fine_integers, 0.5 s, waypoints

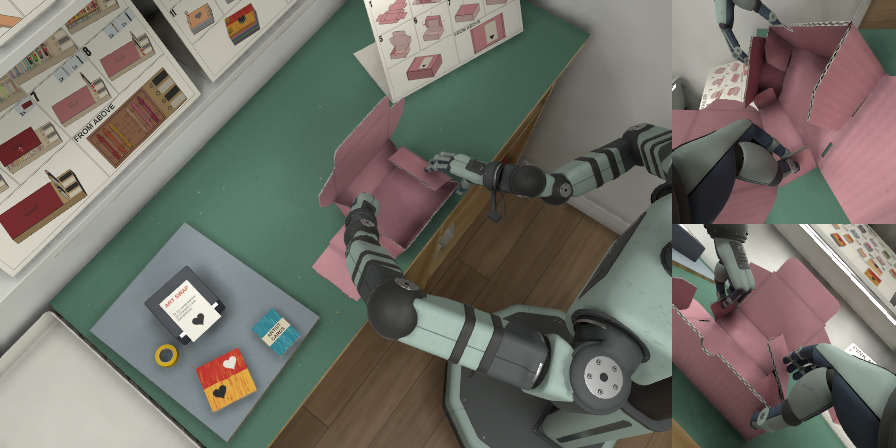R 488 -91 874, 44 15 -89, 89 7 45, 72, tips 13 -2 105, 18 85 104, 3 80 105, -10 76 102. L 597 93 859, 47 5 -88, -12 99 -1, 0, tips 12 -33 104, 14 -41 105, 5 -38 53, -8 -35 47. Base. Camera 238 537 2119, 28 -29 -92, -78 -62 -4
48777,-9059,87395,18995,21155,6131,7155,1279,-156,10450,1777,8485,10423,325,8034,10538,-1032,7612,10214,59737,9343,85877,-1669,26493,315,0,1208,-3296,10388,1424,-4133,10493,505,-3779,5305,-815,-3503,4743,0,0,0

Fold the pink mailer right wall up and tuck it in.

48740,-9022,87345,19008,21179,6095,6800,1269,0,10471,1779,8095,10509,325,8018,10540,-1039,7615,10214,57065,9459,83455,-1641,26507,324,0,1914,-7268,7636,2433,-243,7298,506,-3782,5292,-814,-3554,4689,-3,8,0
